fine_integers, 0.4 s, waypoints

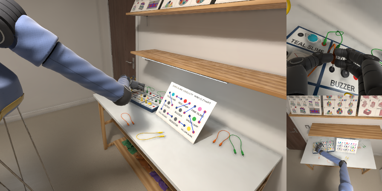R 934 -765 91, 49 -64 -59, -61 -74 30, 2, tips 0 -14 159, 15 10 160, -15 11 160. Base. Camera -502 -662 691, 90 -8 -42, -8 -100 1
93394,-76518,9101,23107,-6383,9674,164,0,-1376,15872,1517,983,16037,-1517,1092,16004,0,0,0

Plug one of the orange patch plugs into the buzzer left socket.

93689,-76870,8602,23109,-6362,9736,15,0,-910,15626,1517,695,15898,-1517,772,15764,6,-1,4
